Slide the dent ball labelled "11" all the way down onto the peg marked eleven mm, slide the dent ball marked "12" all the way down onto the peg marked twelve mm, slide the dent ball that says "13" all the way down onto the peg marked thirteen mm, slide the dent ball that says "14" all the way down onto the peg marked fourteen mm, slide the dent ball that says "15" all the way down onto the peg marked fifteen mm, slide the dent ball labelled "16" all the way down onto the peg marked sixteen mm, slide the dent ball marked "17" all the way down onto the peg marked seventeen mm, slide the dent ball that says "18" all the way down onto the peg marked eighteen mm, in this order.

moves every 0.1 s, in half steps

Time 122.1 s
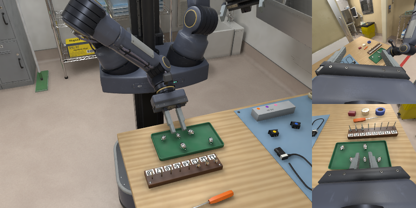C536 R512647411527555421405501467026e448559430 L563573465469520407413534536110e534531574

R500516500497496501500
R497518501
R497516501500498500500
R497514501
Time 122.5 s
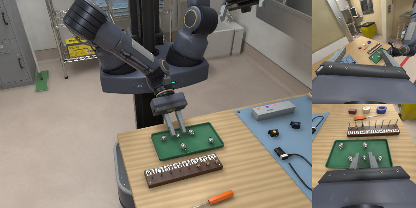C536 R512651410529555421406500465026e449562429 L563573465469520407413534536110e534531574

R500510500
R500504500
hold
hold
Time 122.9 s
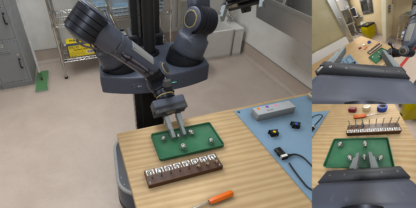C536 R513652410529555422406500465026e449564428 L563573465469520407413534536110e534531574

R499498502500500500484
hold
hold
hold
R499500502500500500496
